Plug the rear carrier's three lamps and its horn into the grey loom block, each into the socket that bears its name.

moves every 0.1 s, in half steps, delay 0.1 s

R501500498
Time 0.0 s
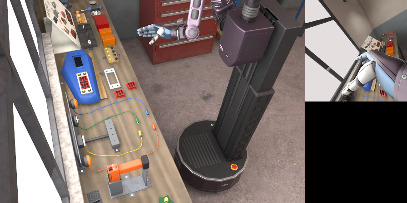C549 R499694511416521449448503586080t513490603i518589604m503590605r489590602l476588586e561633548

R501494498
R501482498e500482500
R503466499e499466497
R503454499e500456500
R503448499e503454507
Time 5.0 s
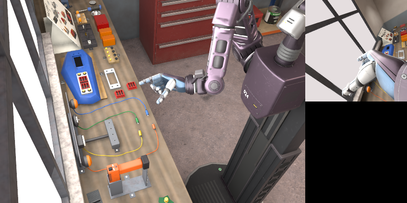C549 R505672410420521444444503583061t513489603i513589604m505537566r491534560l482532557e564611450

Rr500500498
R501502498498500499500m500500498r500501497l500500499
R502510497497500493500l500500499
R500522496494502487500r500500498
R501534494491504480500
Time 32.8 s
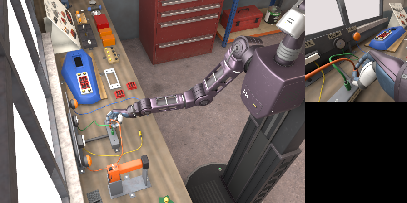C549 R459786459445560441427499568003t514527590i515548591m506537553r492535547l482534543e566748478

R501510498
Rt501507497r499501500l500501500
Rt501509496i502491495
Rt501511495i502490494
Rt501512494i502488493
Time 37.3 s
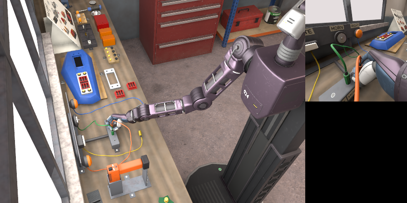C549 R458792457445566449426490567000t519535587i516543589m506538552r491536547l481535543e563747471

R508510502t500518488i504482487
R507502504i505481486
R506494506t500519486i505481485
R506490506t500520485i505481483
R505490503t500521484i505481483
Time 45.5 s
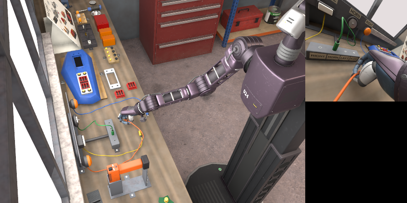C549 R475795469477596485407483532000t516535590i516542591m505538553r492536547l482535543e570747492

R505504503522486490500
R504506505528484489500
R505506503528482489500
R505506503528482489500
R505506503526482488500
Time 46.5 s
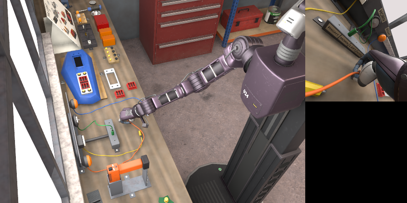C549 R477798473494596526400494498000t516535590i516542591m505538553r492536547l482535543e562743493

R504514500519488493500t499505495i501495496m500501498r500501498
R503508499t499500499i501500500l500501499
Rm500499502r500500501l501499502
R501498498500500500500i500501500m500498504r500499503l501498503
Ri500500499m500498505r500498504l501498504
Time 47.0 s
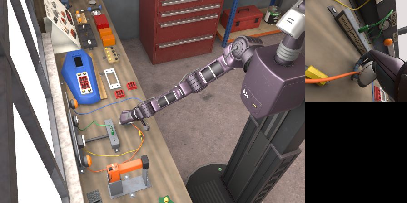C549 R478801474496593537401500490000t515534590i517543591m505539551r491537545l481536541e560742492

Ri500499499m500499504
hold
Rt499497500i499502500m500500503r500500502l500500501
Rt499490501i499510501m500500504r500500503l501498502
Rt499486501i498515501m500500505r500499503l500499505
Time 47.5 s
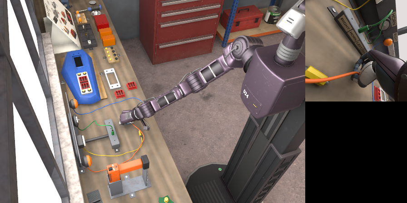C549 R478801474496593537401500490000t515533590i517544591m505537557r492535550l482534545e560742492

Rm500500504r500500502
Rt500494500r500500502
Ri499502500
Rt500500499r500500502
Rt500501500
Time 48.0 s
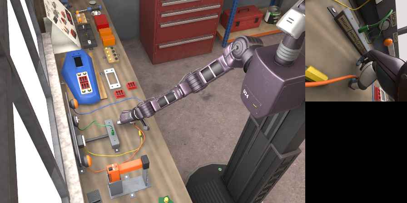C549 R478801474496593537401500490015t514520591i515559592m505537562r492535554l482533550e560742492

Ri500499500
Rt500501500r500499501
hold
R502500497t499497500i499503500
R508500491
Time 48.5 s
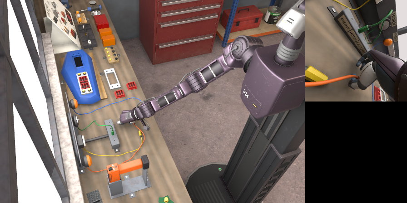C549 R478801474496593537401500490014t514521590i514558592m505537562r492534556l482533550e560742492

R515498483
R521498485
R524500491t500499500
R523500497
R520500503
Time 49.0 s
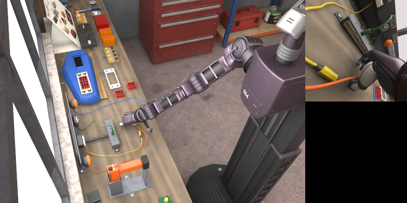C549 R481801471496593537401500490019t513518591i514561592m505537562r492534556l482533550e563744492

R512498503
hold
hold
R501500498
hold
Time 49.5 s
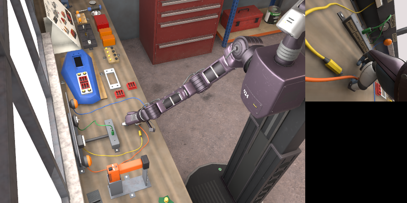C549 R484801472496593537401500490019t513517591i514561592m505537562r492534556l482533550e565745494

hold
R498498499t499491502i499511503
R496496500t499485509i499516509
R495496501t499486508i499516508
R496500502t499492506i501513506
R496504502t498495502i501509502
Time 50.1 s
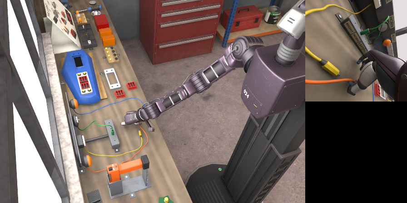C549 R483800472495593537401499490037t512505598i512574600m505537562r492534556l482533550e564744493

R495504504t499495502i502506501
R495504504t500496501i502503500
R495502501
R495502501t502499500i501500500
R495500501i500499500
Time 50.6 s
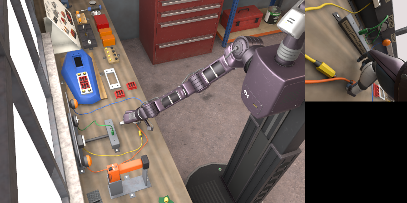C549 R482799472496593537401500490048t511499601i513582601m505537562r492534556l482533550e563744493

R495498501t502501500i501498500
R495498501t501502499
Rt501502499i500497499
R501498498i499498499
Rt500501500
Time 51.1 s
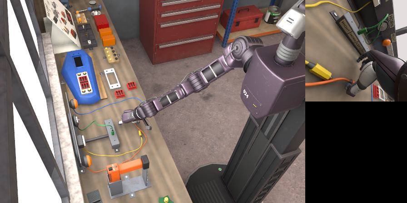C549 R480799473496593537401500490045t513500600i514579601m505537562r492534556l482533550e562743493

Ri499499500
hold
hold
R506498501504494500500t500509494i501488491
R510498503508488502500t500513491
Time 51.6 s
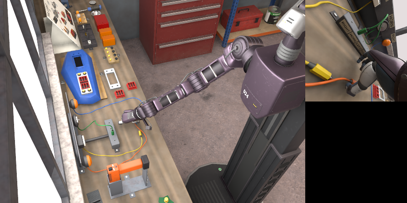C549 R480799473496593537401500490044t513500600i512577601m505537562r492534556l482533550e562743493

R513498506510484503500t500511492i501491493
R515498507511482502500t501508496i501493498
R516500505511482502500t501511499
R515502507510482503500i500495500
R513502506510484503500i500495500
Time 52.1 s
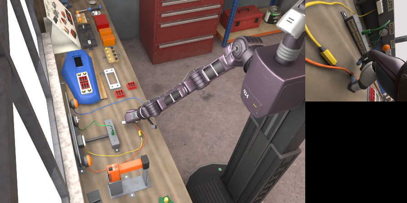C549 R483799475489589543403500477022t514515591i514562592m505537562r492534556l482533550e565743498

R511502505508488502500t500499499i501494498r500500499l501500499
R508502502506490501500i500497500r500501500l501500500
R506504501504492500500t501500500r500501500
R504504500504494500500t501504499i501495499
R504504500t501513495i502487493m500500498r500500498l500500498
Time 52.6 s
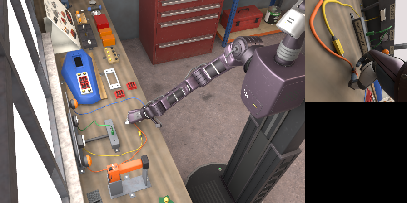C549 R485799476481586548407500464013t514521590i514556592m505537562r492534555l482533550e567743502

R503504499t500501500i500501500m500500501r500499500l500499500
R501504498m500500501l500500501
Rt500495502i499508503r500500501l500500501
R501500498t500498501i500503501
R501500498
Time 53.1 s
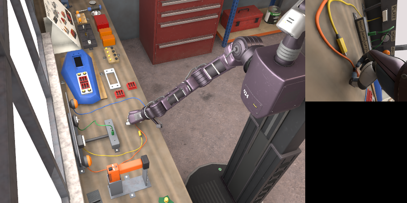C549 R486801477481585549407500463009t515524590i515555591m505537562r492534555l482533550e568743502

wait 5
R499498497
hold
R501500498
hold
hold
R501500498511492505500
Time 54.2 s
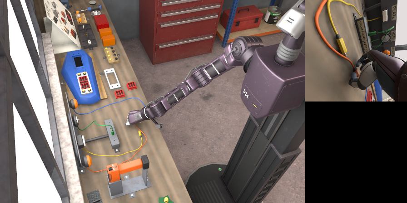C549 R486801477481585549407500463010t515523591i515556591m505537562r492534555l482533550e568743502

R500502500518486509500
R502504501515490507500
R503506499
hold
hold
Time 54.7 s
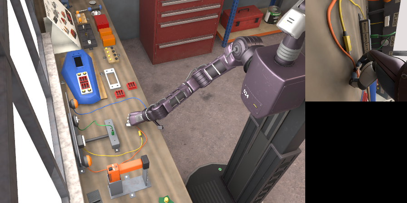C549 R485801477473579555410500457010t514524590i515556591m505537562r492534555l482533550e568743501

Rt500504500i500495500
hold
hold
R502504501i501495500
Rt500501500
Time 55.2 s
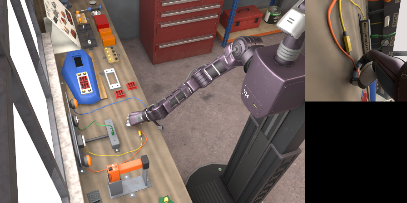C549 R485801477473579555410500457005t514527590i515553591m505537562r492534555l482533550e568743501

Rt500501500i500496500
Rt501500499i500498499
Rt501507496i501493496m500500498r500500498l500500498
Rt502513493i503487493m500500497
Rt502514493i503487493r500500497l501500498
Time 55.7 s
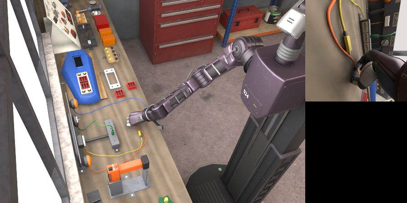C549 R485801477473579555410500457002t514528589i515550590m505537561r492534554l482533549e568743501

R503502499t502514493i503485492m500500497l501501498
R503498499t502515493r500500498
R503490499m500500497r500500498l500500498
R502482501t502513493i503487492r500500498l500500498e494492513
R501476498t501508496i501491495m500500497r500500498
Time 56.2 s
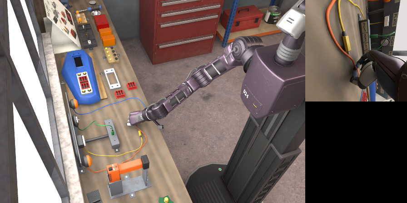C549 R485800477474579555410500457002t515529590i515550591m506537557r492534551l482533546e568743502

R501474498t500506497i501493497r500500498l500500498
R501474498m500500498r500500498
Rm500501498r500501498l500501498
R500494500502500501500t501506497
hold
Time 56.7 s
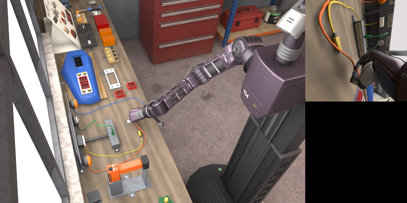C549 R485795477474579555410500457002t514529590i515549591m506537553r492534548l482534543e567741505

hold
Rr499501499l500501500
hold
hold
R501488498485508502500
R498476499471514506500
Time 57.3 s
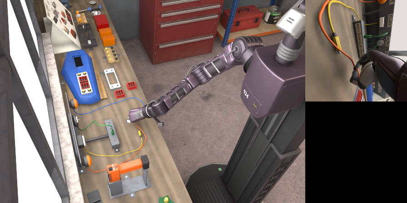C549 R485794477474579555410499457002t515528590i515549591m506538553r491535547l482535543e567741505

R497472498466516505500
R493476496466518505500
R491478492466518505500
R487482490466518505500
R484484488468518506500
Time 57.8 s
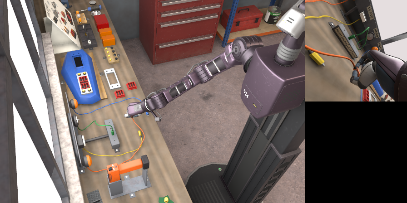C549 R484789476476591534405485474002t515528590i515549591m506538553r491535547l482535543e570741507

R484486488468518506500
R485488486466516505500
R485490486465516507500
R483490485465518507500
R483492485466518505500
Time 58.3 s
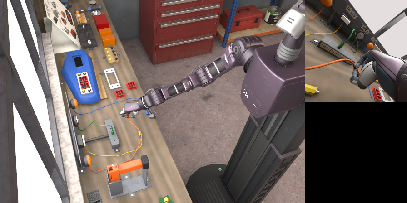C549 R479785471474597504403474498002t515528590i515549591m506538553r491535547l482535543e571744504

R483492485466518505500
R483492485468518506500
R483494485468518506500
R485494486466518505500
R485494486465518507500t500506498i501493496r500501500
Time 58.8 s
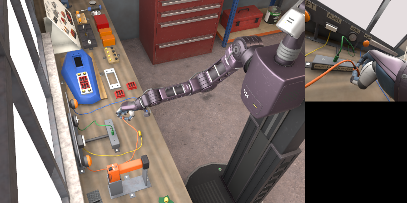C549 R474783467469593482406473521002t515528590i515549591m506538553r491535547l482535543e572747497

R485496486468518506500
R483496485468516506500e497506477
R483496485466516505500
R482496487465518507500
R482498487466518505500
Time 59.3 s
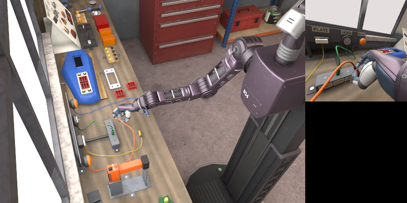C549 R468782463458580457413480546002t514528590i515549591m506538553r491536547l482535543e572749490

R481502489468518506500
R478504489468518506500
R479504492466518505500
R479506492468516506500
R479508492478512505500
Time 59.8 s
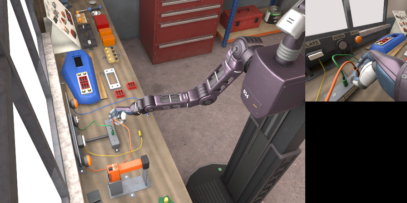C549 R462782460446561442424493564002t514528590i515549591m506538553r491536547l482535543e570750480

R480508490490508501500
R488504493
R497500498500500500500
hold
hold
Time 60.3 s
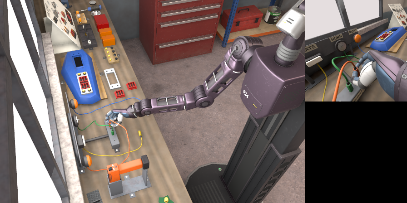C549 R458784458443556440427498568002t514528590i515549591m506538553r491536547l482535543e567748475

R503500499500500500500
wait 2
R501498498
R501500498498500499500
R503506499492500498500
R504510500490500497500
R503512499
